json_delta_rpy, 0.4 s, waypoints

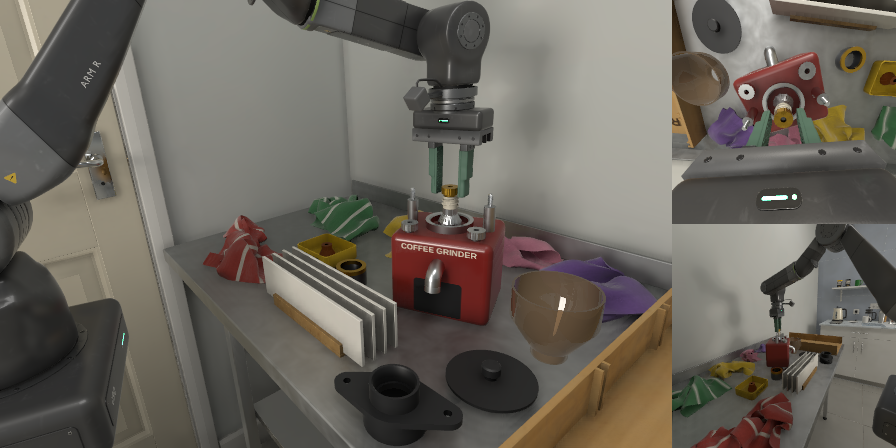R 695 -23 206, 0 0 -100, -44 90 0, 36. Base. Camera 306 -564 396, 31 88 -35, 93 -36 -7

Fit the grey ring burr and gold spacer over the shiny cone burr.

{"arm": {"position": {"x": -2.3, "y": 2.7, "z": 43.9}, "rotation": {"roll": 0.2, "pitch": -0.4, "yaw": 3.8}}, "base": {"forward": 0.1, "left": 0.1, "turn_left": 0.0}}
